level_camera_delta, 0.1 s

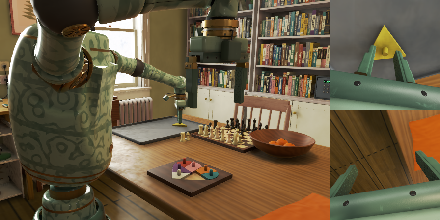R 105 91 567, 0 100 -1, 86 1 50, 110. L 88 381 1602, 1 100 -1, -8 1 100, 34. Base. Camera 420, 0 20 98, 100 -1 0

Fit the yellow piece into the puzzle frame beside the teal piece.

R500500500 L499508500500500500500 B500500500
